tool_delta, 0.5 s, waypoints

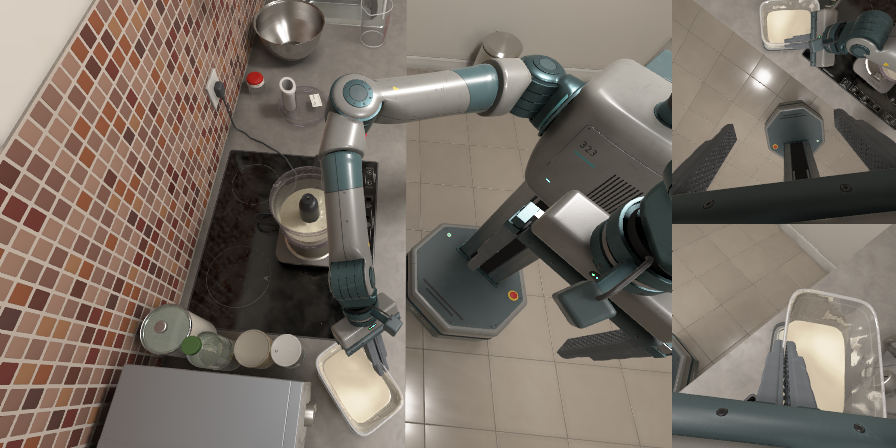R 109 797 33, 28 81 -52, -82 -8 -56, 3. L 236 416 90, 0 100 0, -64 0 77, 128. Camera 946, 1 91 42, 100 -2 0

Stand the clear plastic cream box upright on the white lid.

R489499532500500500497 L500500500
